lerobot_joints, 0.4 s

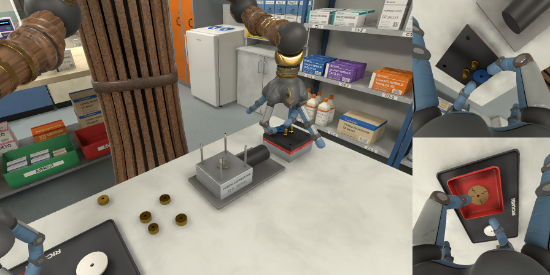R joints -32 42 62 57 -37 -82 -161, 768 -198 66, 1 0 -100, -81 59 -1, 66, tips 0 -43 179, 144 0 159, -1 43 179, -145 0 158. L joints -58 -36 59 109 31 -89 118, 396 460 57, 0 0 -100, 40 -92 0, 41, tips 0 30 163, 144 0 159, 0 -31 163, -145 0 159. Torso joints 601. Camera 1040 97 472, -84 15 -52, 21 98 -5
{"right_j1.pos": -31.9, "right_j2.pos": 42.3, "right_j3.pos": 62.5, "right_j4.pos": 57.3, "right_j5.pos": -36.8, "right_j6.pos": -81.5, "right_j7.pos": -161.2, "right_grip.pos": 34, "right_thumb_x.pos": 0.0, "right_thumb_y.pos": -43.0, "right_thumb_z.pos": 179.0, "right_index_x.pos": 143.9, "right_index_y.pos": 0.1, "right_index_z.pos": 159.4, "right_middle_x.pos": -0.6, "right_middle_y.pos": 42.8, "right_middle_z.pos": 179.0, "right_ring_x.pos": -144.9, "right_ring_y.pos": -0.2, "right_ring_z.pos": 158.4, "left_j1.pos": -58.3, "left_j2.pos": -36.3, "left_j3.pos": 58.9, "left_j4.pos": 109.5, "left_j5.pos": 30.5, "left_j6.pos": -88.7, "left_j7.pos": 117.9, "left_grip.pos": 21, "left_thumb_x.pos": 0.0, "left_thumb_y.pos": 30.4, "left_thumb_z.pos": 162.7, "left_index_x.pos": 144.0, "left_index_y.pos": 0.2, "left_index_z.pos": 159.4, "left_middle_x.pos": 0.2, "left_middle_y.pos": -30.5, "left_middle_z.pos": 162.6, "left_ring_x.pos": -144.6, "left_ring_y.pos": 0.2, "left_ring_z.pos": 158.9, "t1.pos": 600.9}

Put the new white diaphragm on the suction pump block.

{"right_j1.pos": -45.3, "right_j2.pos": 40.2, "right_j3.pos": 67.9, "right_j4.pos": 65.5, "right_j5.pos": -36.8, "right_j6.pos": -84.3, "right_j7.pos": -139.9, "right_grip.pos": 34, "right_thumb_x.pos": 0.0, "right_thumb_y.pos": -43.0, "right_thumb_z.pos": 179.0, "right_index_x.pos": 146.1, "right_index_y.pos": 0.1, "right_index_z.pos": 157.3, "right_middle_x.pos": 0.4, "right_middle_y.pos": 42.8, "right_middle_z.pos": 179.0, "right_ring_x.pos": -146.2, "right_ring_y.pos": -0.2, "right_ring_z.pos": 157.6, "left_j1.pos": -58.4, "left_j2.pos": -36.3, "left_j3.pos": 58.9, "left_j4.pos": 109.5, "left_j5.pos": 30.5, "left_j6.pos": -88.8, "left_j7.pos": 117.9, "left_grip.pos": 21, "left_thumb_x.pos": 0.0, "left_thumb_y.pos": 29.7, "left_thumb_z.pos": 162.8, "left_index_x.pos": 146.4, "left_index_y.pos": 0.3, "left_index_z.pos": 157.4, "left_middle_x.pos": 0.2, "left_middle_y.pos": -30.6, "left_middle_z.pos": 162.6, "left_ring_x.pos": -145.3, "left_ring_y.pos": 0.2, "left_ring_z.pos": 158.2, "t1.pos": 600.8}
